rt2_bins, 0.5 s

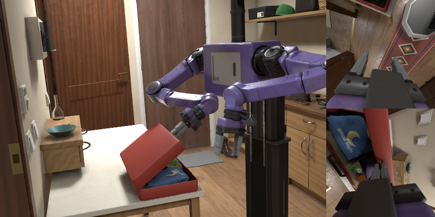R 371 -69 204, 80 -21 -56, 54 -14 83, 8. L 353 264 202, 21 -5 -98, -97 8 -21, 70. Base. Camera 1125 1206 619, -47 -86 -20, -87 49 -7

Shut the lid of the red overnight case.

0 123 129 121 127 122 129 241 128 128 128 128 128 128 65 128 128 128
